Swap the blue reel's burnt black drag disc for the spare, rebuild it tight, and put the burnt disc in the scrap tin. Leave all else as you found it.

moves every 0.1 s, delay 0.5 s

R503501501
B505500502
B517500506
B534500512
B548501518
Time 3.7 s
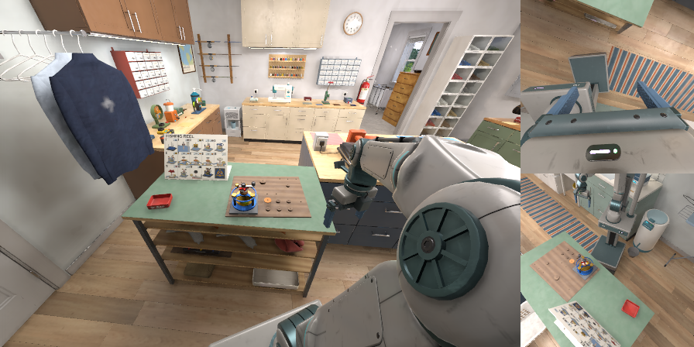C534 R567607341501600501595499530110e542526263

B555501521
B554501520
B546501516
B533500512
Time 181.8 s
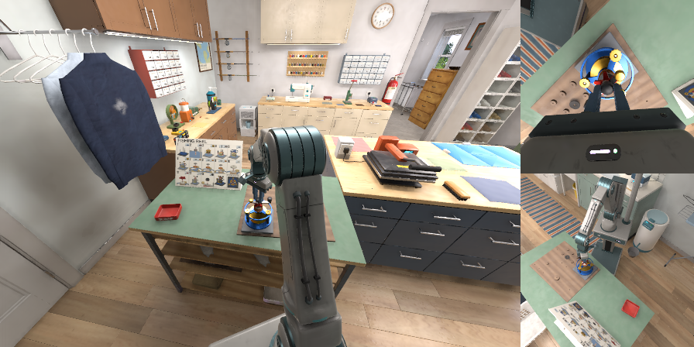C535 R500637395500600500430500572023e515538316

R500504499499558500500
R500504499499538500500
R501504499499516500500
hold
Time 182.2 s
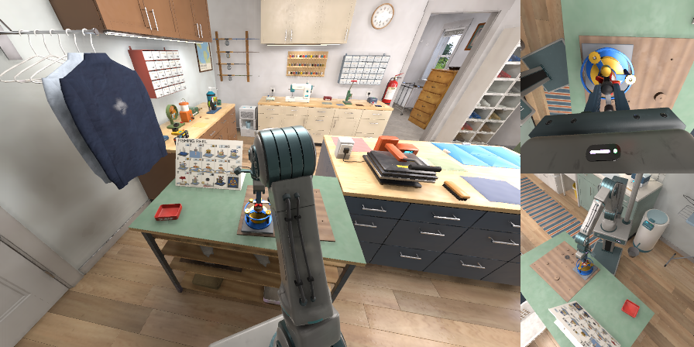C535 R501637395500600501509499600023e511538315

hold
R501503500500476500515
R501503500500452500508
R502502500500440500500
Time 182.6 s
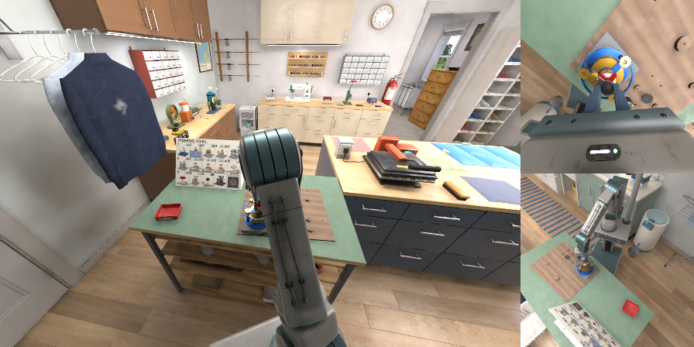C535 R501637395500600501572499569023e506538315

R502500500500439501500
R501499499500439501500
R501498498501439500500
R500498497501438500500e507504509
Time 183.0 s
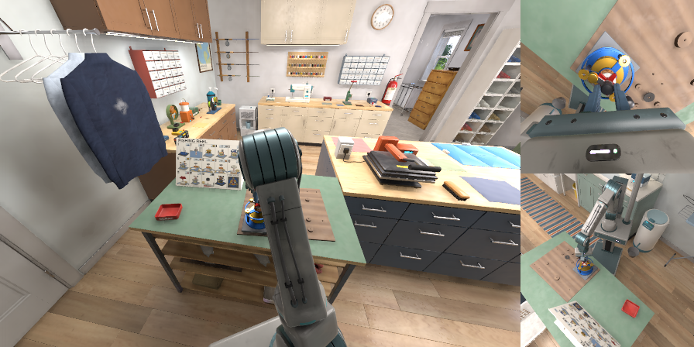C535 R501637396500600501569499573037e506538315

R500499498501442500500
R502501500500463500500
R502501500500489500469
R502501499500522501500
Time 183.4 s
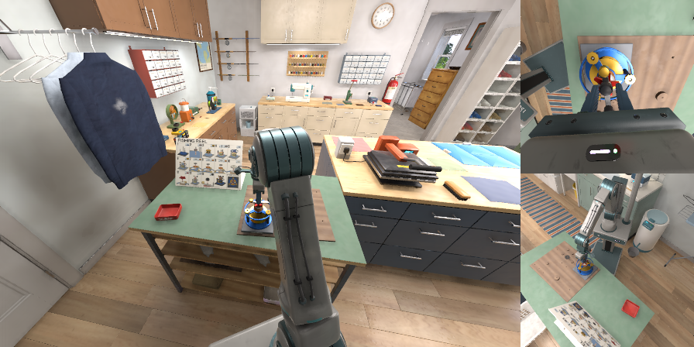C535 R501638395500600500501500600031e512538316

R501500498500547500500
R500500498500559500500
R500501498500561500500
R500501499500562500500
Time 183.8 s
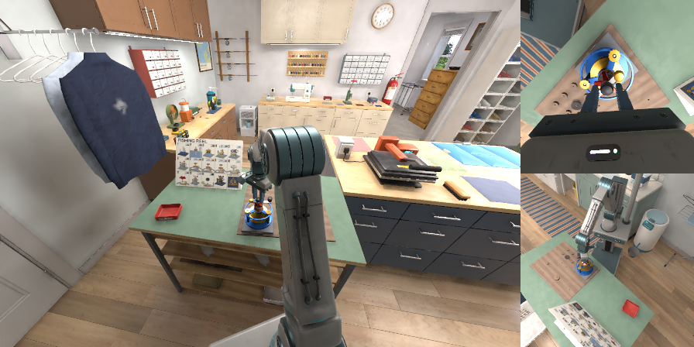C535 R501637395500600500425500566031e516537316

R500501499500562500500e481508507
R500501499499562500500
R500501500499558500500
R500501500500538500500
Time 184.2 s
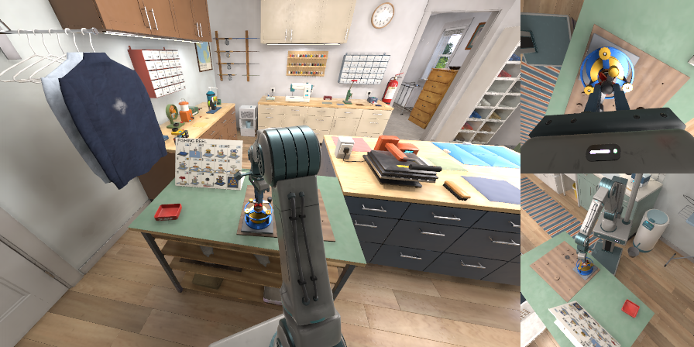C535 R501637395500600500458500591023e513537315

R500501500500511500514
R500501501500478501508
R501501501500454501500
R503500500501441500500
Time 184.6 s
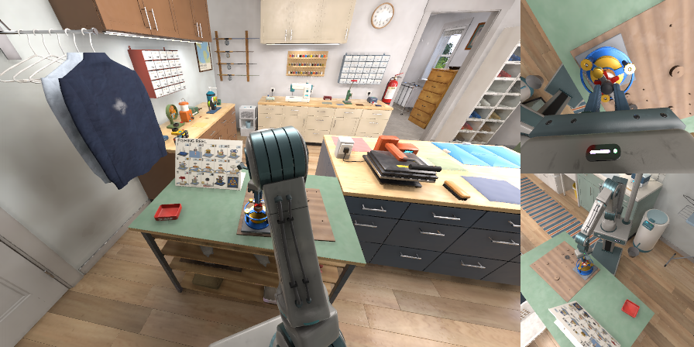C535 R501637395500600501552499586022e507538314

R502499498501438500500
R501500498500438500500e507504511
R501500499500438500500
R501501500500438500500
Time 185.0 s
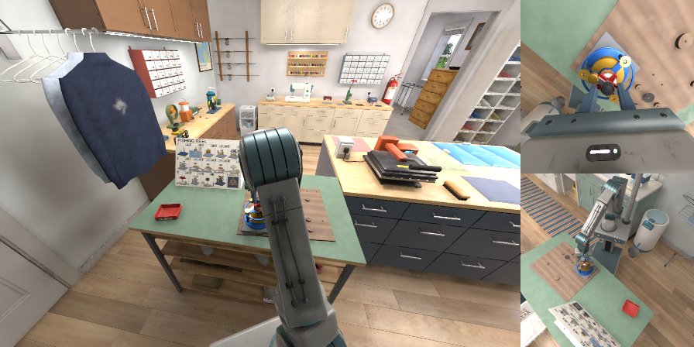C535 R500637395500600500574499567036e506538314

R501500499501442501500
R501500499500463501500
R501500499500489500470
R501501499500522500500
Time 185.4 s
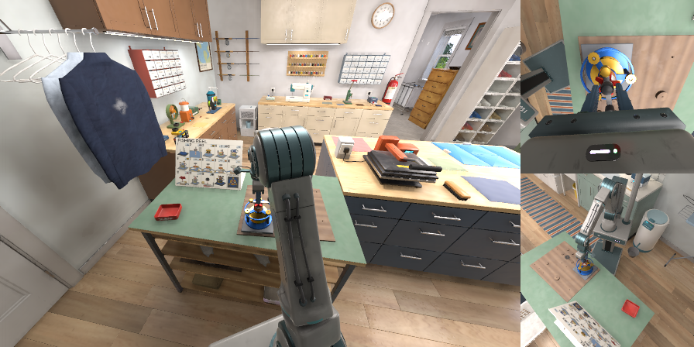C535 R501637395500600500491500600030e511538315

R501501499500547500500
R501501498500559500500
R500501498500562500500
R500501499500562500500e480508506
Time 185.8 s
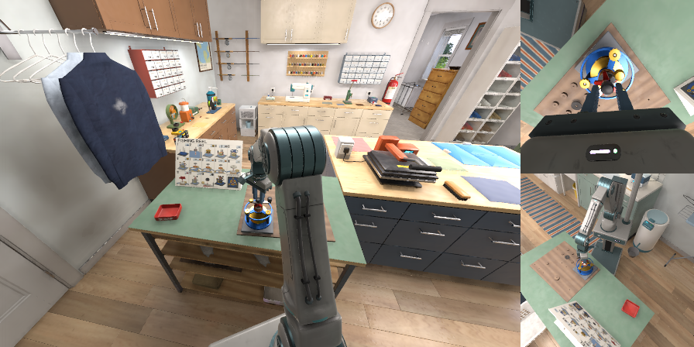C535 R501637395500600500425500566030e516537316

R500502499500562500500
R500502499499562500500
R500502499499558500500
R500502500500537500500
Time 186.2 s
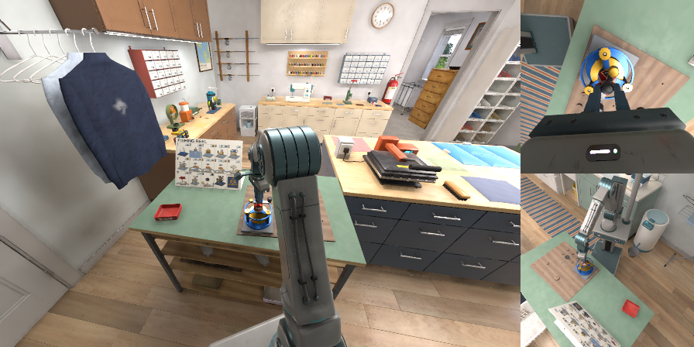C535 R501637395500600500467500595023e513538315

R500502500500515500500
hold
hold
R501501499500500500500
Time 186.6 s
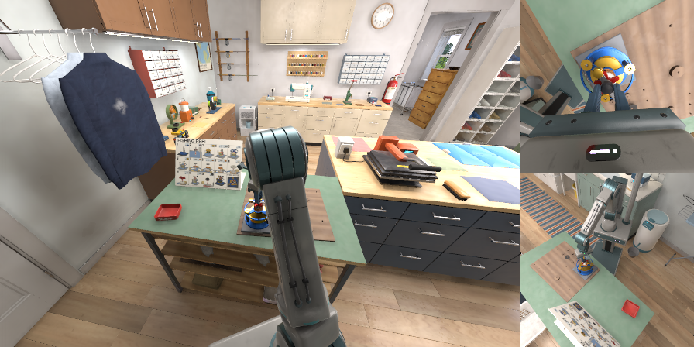C535 R501637395500600501552499585023e507538314

hold
hold
hold
R501501499500500500500
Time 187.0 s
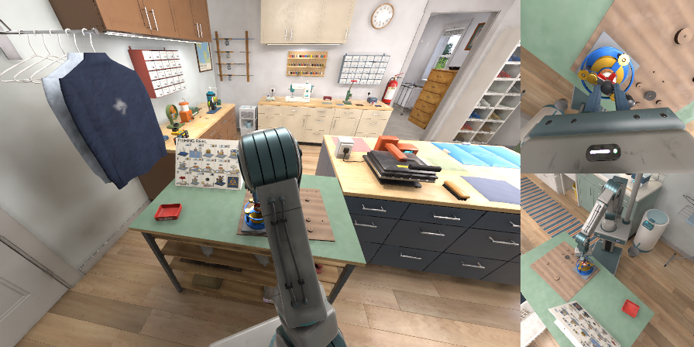C535 R501637395500600501577499563023e505538314

hold
hold
hold
R500501499500495500515
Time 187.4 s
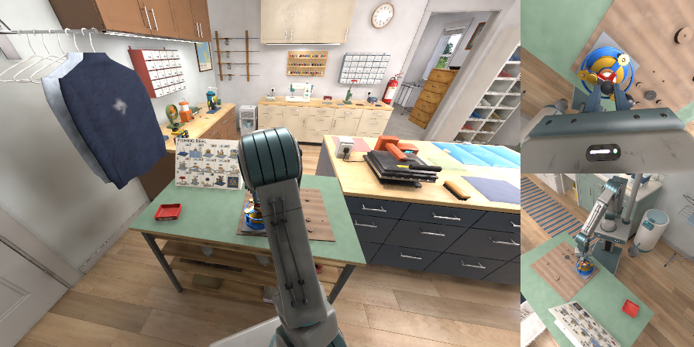C535 R501637394500600501578499563023e505538313

R500501500500475501507
R501501501500453501500
R502500501500441500500
R502500500501438500500
R501500499501438500500
R501500498500438500500
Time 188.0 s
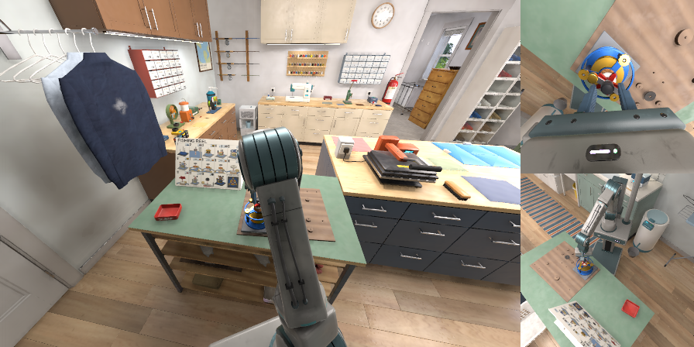C535 R500637394500600500574499567036e505538313

R501501499500438500500
R501501499500442501500e506506511
R501501499501463501500
R500500499500489500470
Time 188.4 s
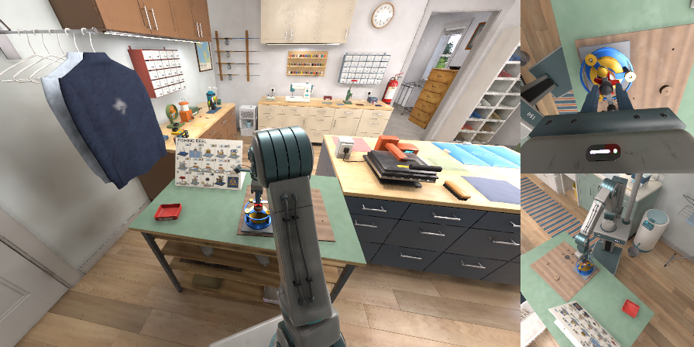C535 R501637395500600500512500599030e510538314

R500500499500522500500
R501501499500547500500
R501501499500559500500
R501501499500562500500
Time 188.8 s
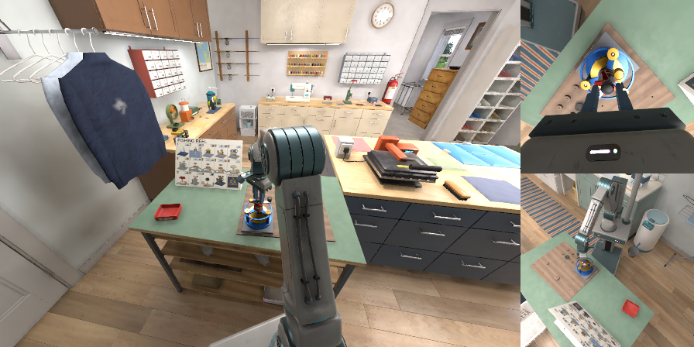C535 R501637395500600500427500569030e515537316

R500501499500562500500
R500501499499562500500
R500501499499562500500
R500501499499558500500
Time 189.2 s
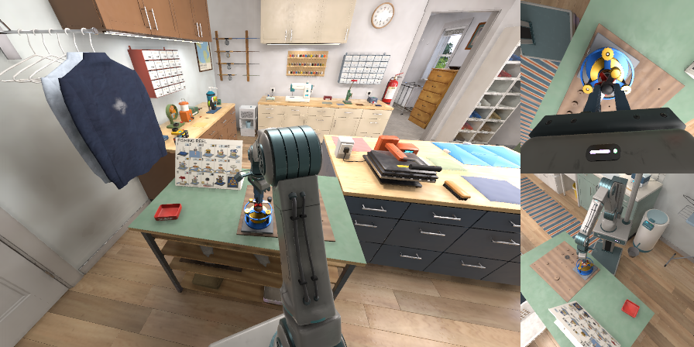C535 R501637395500600500448500585024e514537315

R500501500499537500500
R501501500500511500514
R501501500500479500506e498506510
R501501500500454501500
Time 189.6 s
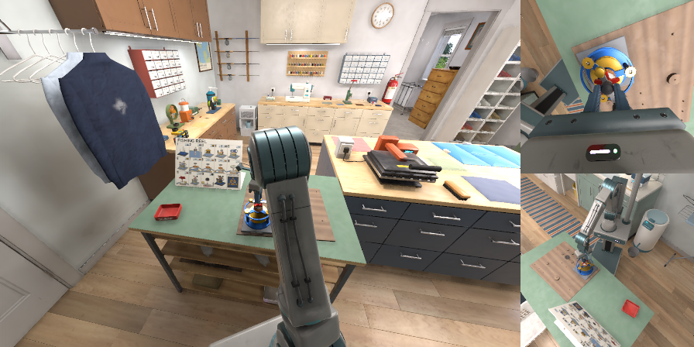C535 R501637395500600501542499591024e509538314

R501500500500440501500
R502500499501438500500
R501500499501438500500
R501500499500438500500
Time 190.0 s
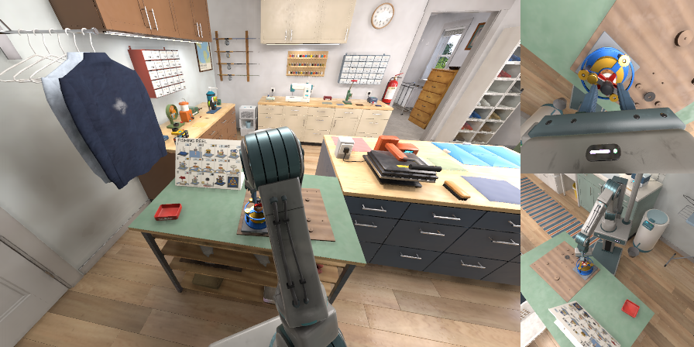C535 R501637395500600501574499567038e506538314

R502500499500438500500
R502501499500442500500e506505511
R501501499501463500500
R500500499500489501470
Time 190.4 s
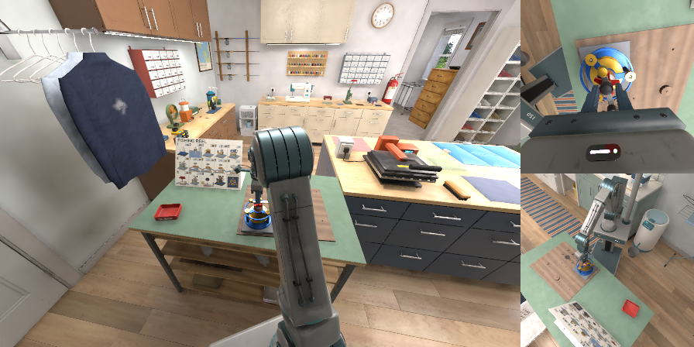C535 R500637395500600501502499600030e510538314

R501500499500522500500
R501500498500547500500
R501500498500559500500
R500501498499562500500
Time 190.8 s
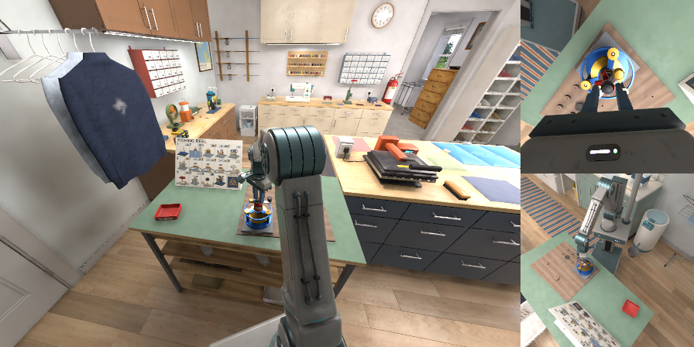C535 R501637395500600500433500574030e515537316

R500501499499562500500
R500501499499562500500
R500501499499562500500
R500501499499558500500e480509507
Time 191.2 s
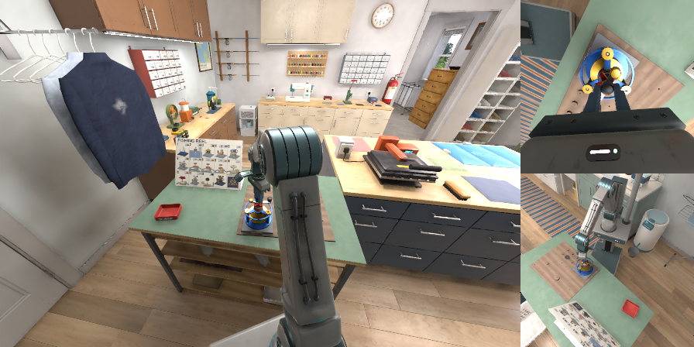C535 R501638395500600501457500590024e514537315

R500501500499537500500
R500501500500515500500
hold
hold
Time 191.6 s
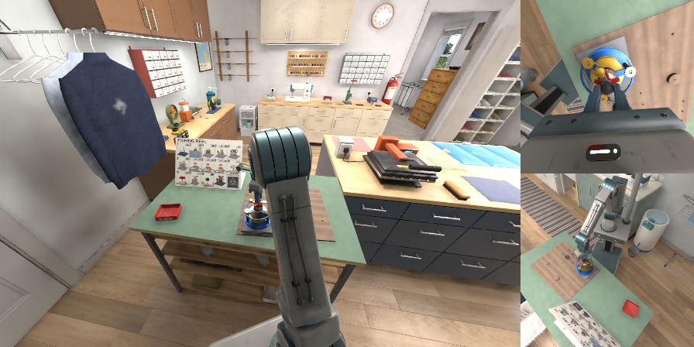C535 R501638395500600501542499591024e509538314

R501501499500500500500
hold
hold
hold
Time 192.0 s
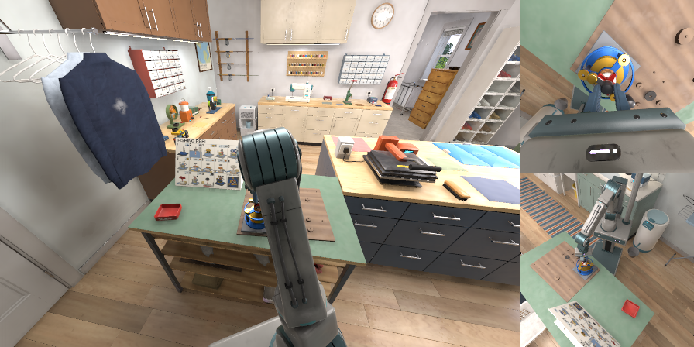C535 R501637395500600500577500564024e505538314

R500501500500475501514
R500501500500451501506
R501500501501439501500
R502500500501438500500
R501500499501438500500
R501500499500438500500
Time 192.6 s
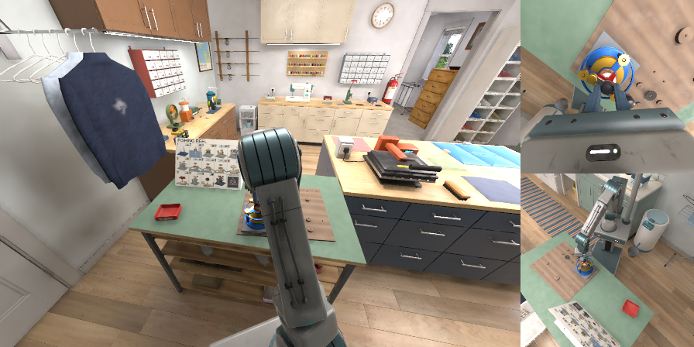C535 R501637394500600500577500563024e505538314

R501500499500438500500
R502500499501442501500e506505511
R501501499501463501500
R501501499500489500470
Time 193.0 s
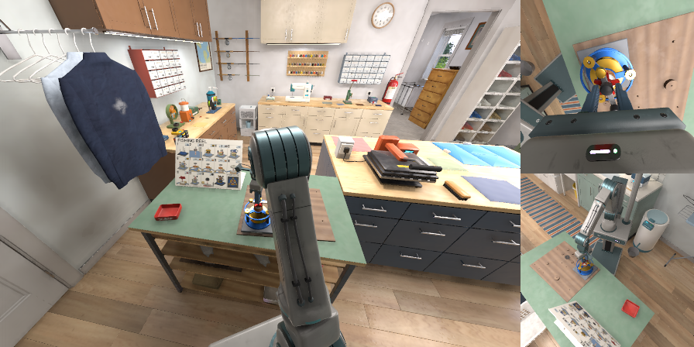C535 R500637395500600500512500599030e510538315

R500501499500522500500
R501500499500547500500
R500501499500559500500
R500501499499562500500
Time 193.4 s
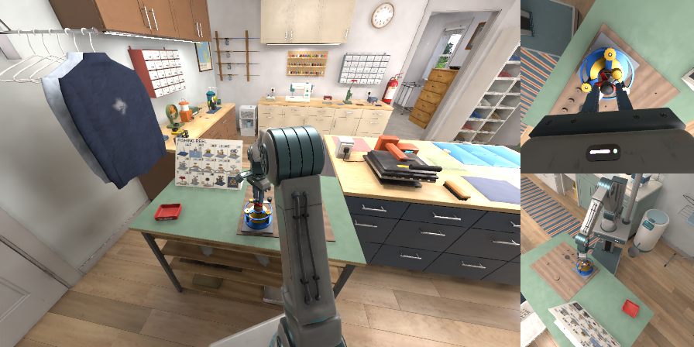C535 R500637395500600500440500580030e515537315

R500501499499562500500
R500501499499562500500
R500501499499562500500
R500501499499558500500
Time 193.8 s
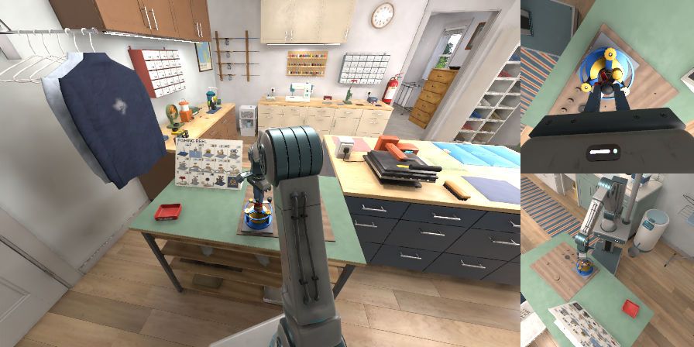C535 R501638395500600501440499580023e514538315

R500501500500538500500
R500501500500512500515
R500501500500479501507
R501501500500454501500e504505511
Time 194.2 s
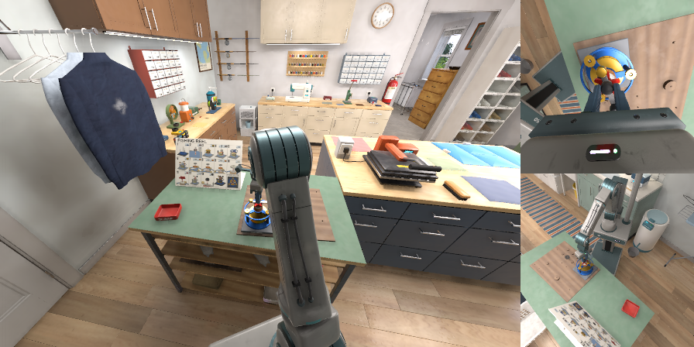C535 R501638395500600501532499595023e509538314

R502500499501441501500
R501500499501438500500
R501500499501438500500
R502500500500438500500
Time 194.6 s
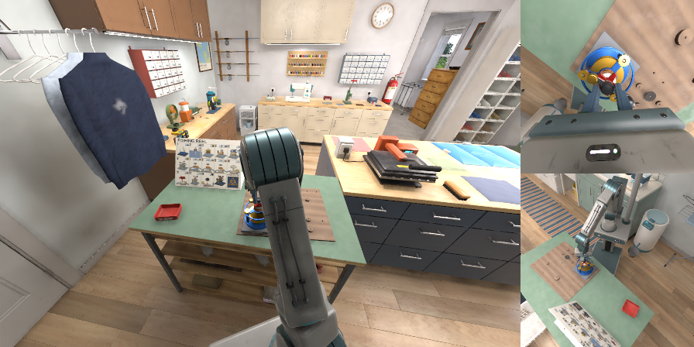C535 R500638395500600500576499565038e506538314

R502500499500438500500
R501500499501442500500
R501500499501462500500
R501500499500489500470
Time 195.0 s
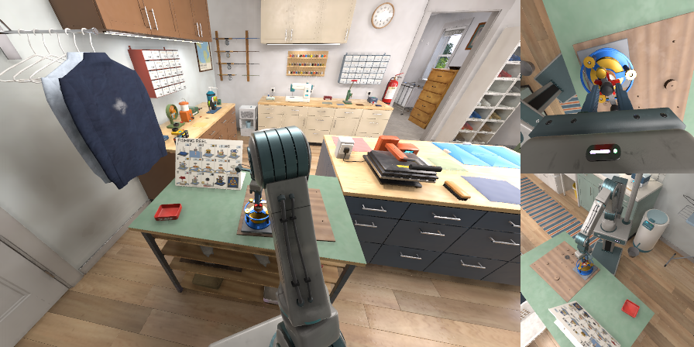C535 R500638395500600500513500599030e510538315

R500501499500522500500
R500501498500547500500
R500501498500559500500e482507506
R500501498500562500500
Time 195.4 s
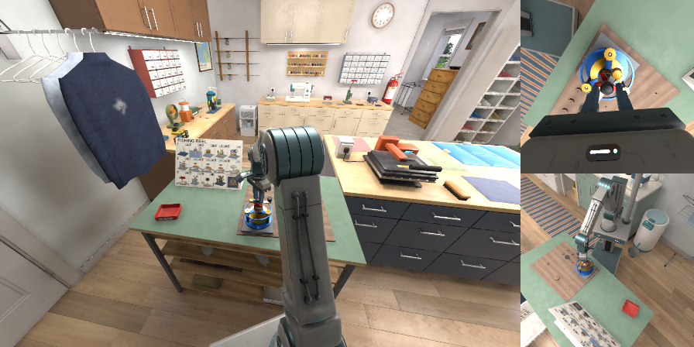C535 R501638395500600500433500574030e515538316

R500502499499562500500
R500502499499562500500
R500502499499562500500
R500502499499558500500
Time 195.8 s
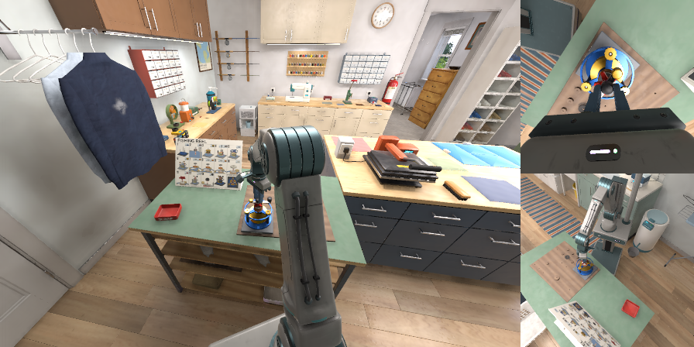C535 R501638395500600501448500585022e514537315

R500502500500538501500
hold
hold
hold
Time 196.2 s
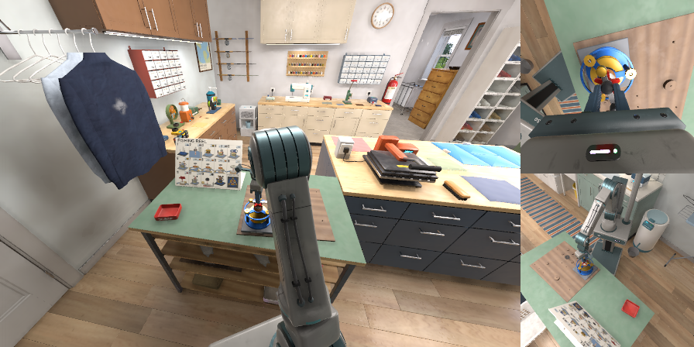C535 R501637395500600501532499595022e509538314

R501501500500500500500
hold
hold
hold
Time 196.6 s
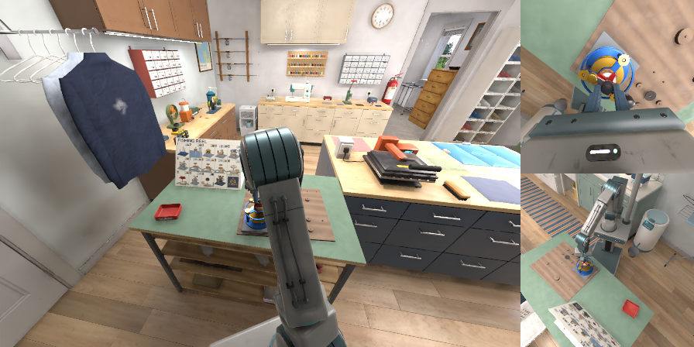C535 R501637395500600501577499564022e506538314

R501501500500475501515
R500501501500451501508
R500501501500438500500
R501500500501438500500
R501500499501438500500
R502500499501438501500
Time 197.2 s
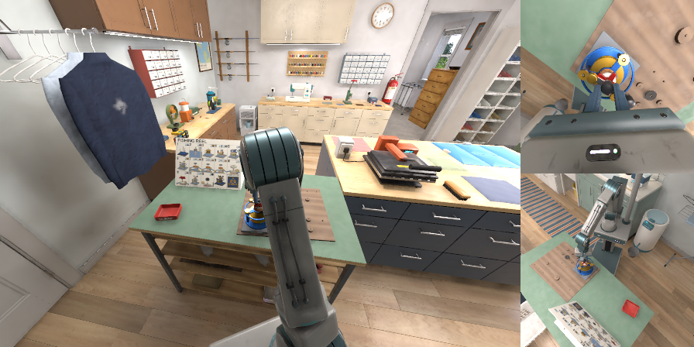C535 R501637395500600500578499563022e506538314

R502501499500438500500
R502501499500442500500
R501500499500463500500e502506510
R501500499500489501470
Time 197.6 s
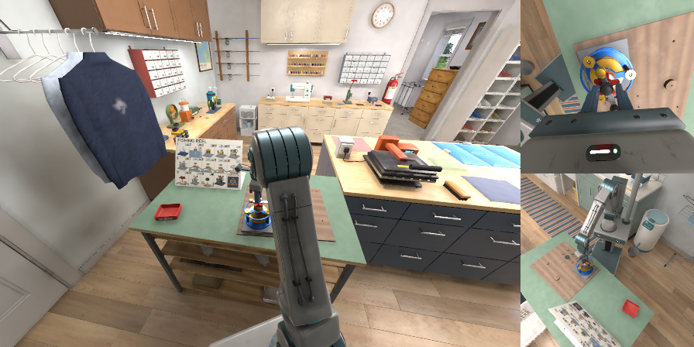C535 R500637395500600500513500599030e511538315

R500501499500522500500
R500501498500547500500
R500501498500559500500
R500501498500561500500
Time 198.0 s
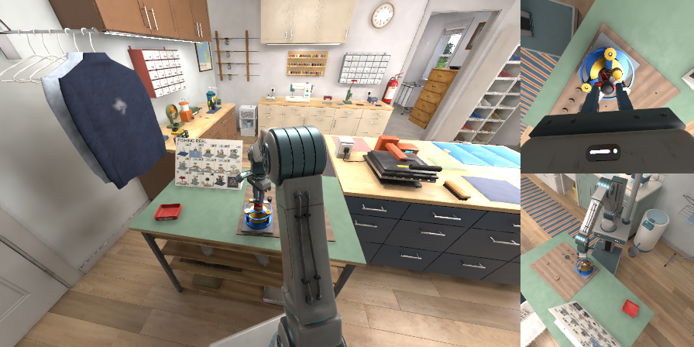C535 R501638395500600500441500580030e516538316

R500501499500562500500
R500501499499562500500
R500501499499562500500e480508507
R500501499499558500500
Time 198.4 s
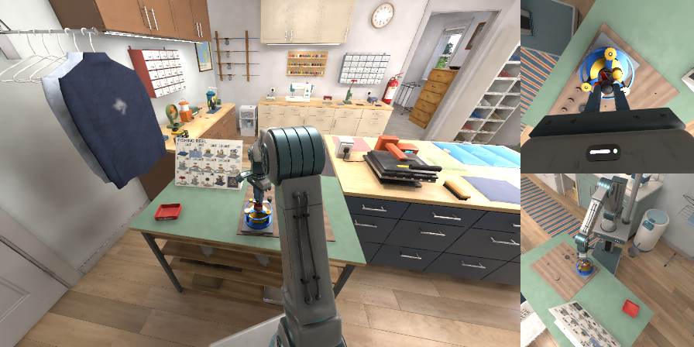C535 R501637395500600500448500586023e515538316

R500501500499538500500
R500501500500511500514
R500501501500478500508
R500501501500453501500
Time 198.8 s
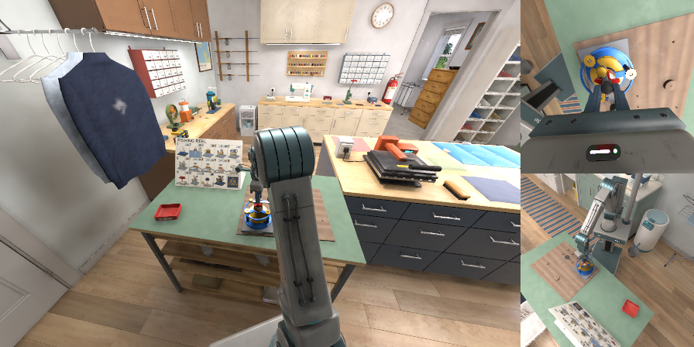C535 R501637395500600501532499595023e510538314

R502500500500441501500
R502500499501438500500
R501500499501438500500
R501501499500438500500
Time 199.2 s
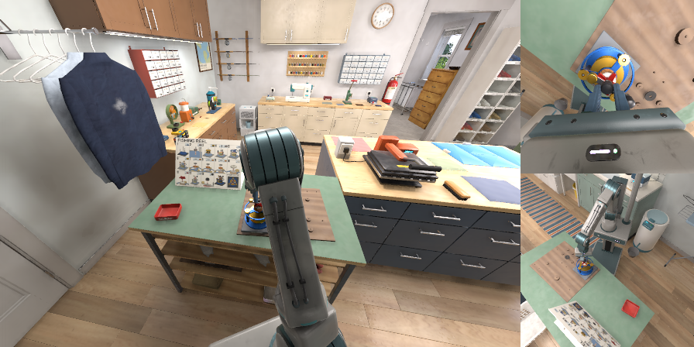C535 R501637395500600501576499565024e506538314

R502500499500439500500
R501500499500442500500e506505511
R501500499501462501500
R501501499500489501469
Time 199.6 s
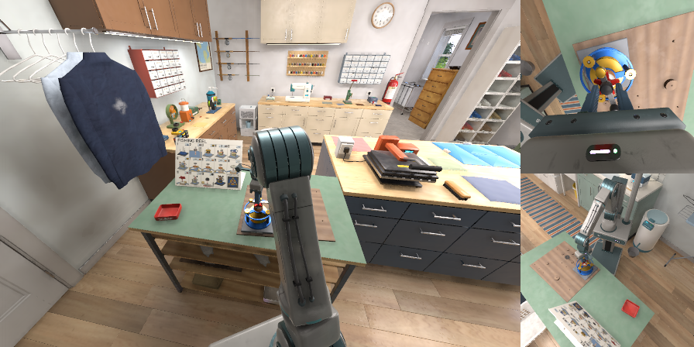C535 R500637395500600501513499599031e511538315

R501501499500522500500
R501501498500547499500
R500501498500559499500
R500501498499562500500
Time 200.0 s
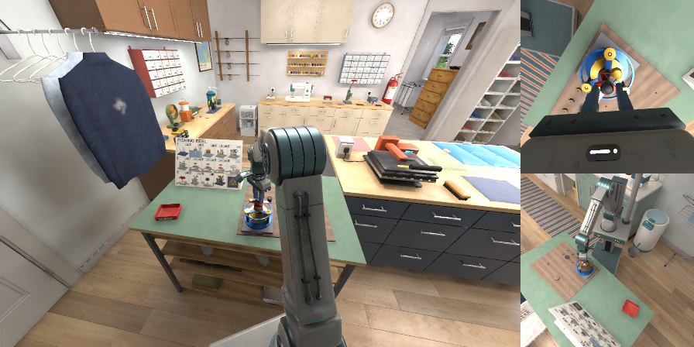C535 R501637395500600500433500575031e516538316

R500501499499562500500
R500501499499562500500
R500501499499562500500
R500501499499558500500e481509507
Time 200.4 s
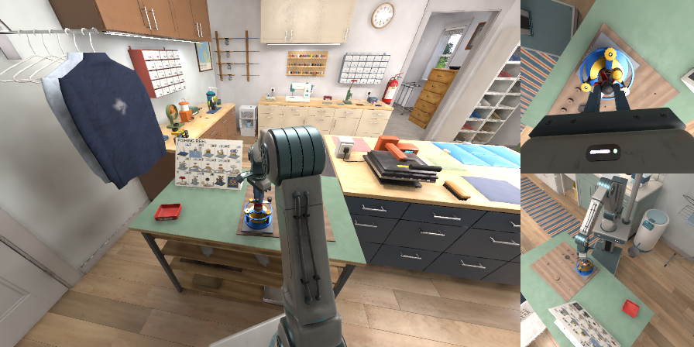C535 R501638395500600501448499586023e515537315

R500501500499537500500
R500501500499515500500
hold
R500501500500500501500
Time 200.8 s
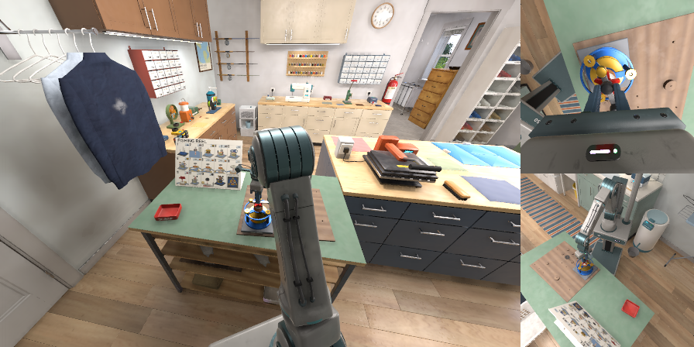C535 R501638395500600501522499598023e510538314

hold
hold
R501501499500500500500
hold
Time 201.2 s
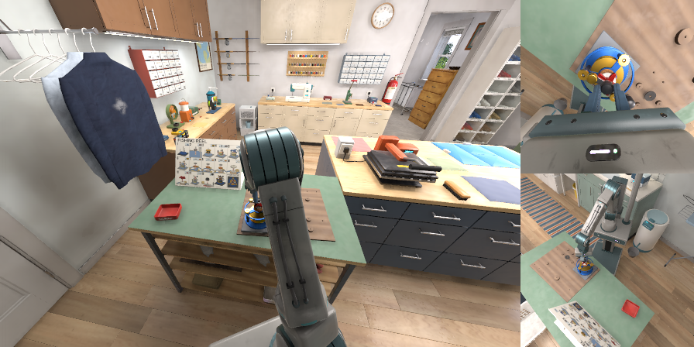C535 R501637395501600500577499564023e506538314

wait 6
R501501499500496501514
R500501500500475501507
R500501500500453501500
R501500500500441501500
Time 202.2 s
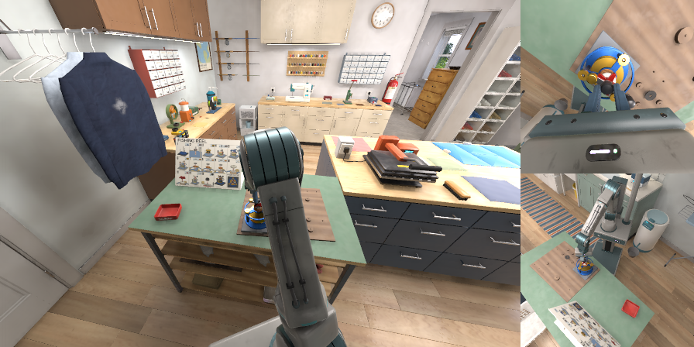C535 R501637394501600501577499563023e506538313

R502500500500439500500
R502500500501438500500
R501500499501438500500
R501500499500438500500
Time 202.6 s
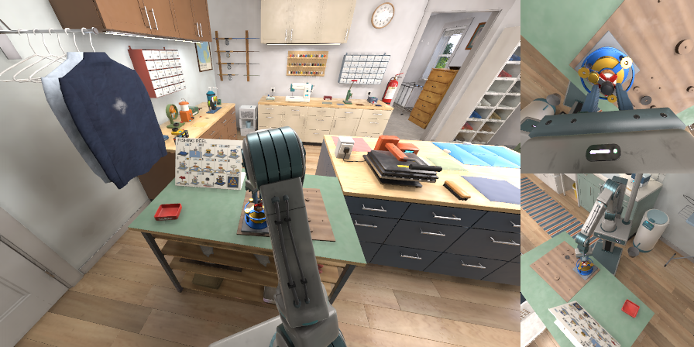C535 R500638395500600500562499579030e507538314

R501501499500442500500
R501501499500462501500e502506510
R501501498500489501470
R500500498500522500500
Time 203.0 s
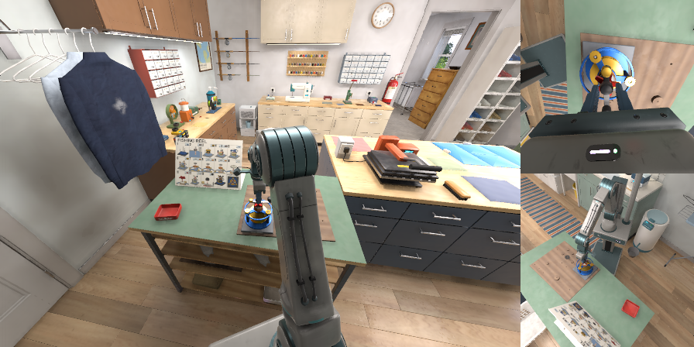C535 R501638395500600501480499598030e512538315

R501501498500547500500
R500501498500559500500
R500501498499562500500
R500501499499562500500
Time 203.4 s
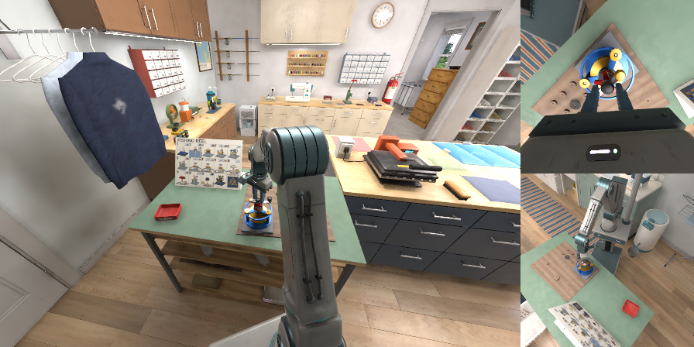C535 R501638395500600500425500566030e517538316

R500501499499562500500
R500501499499562500500
R500501499499558500500
R500501500499538500500
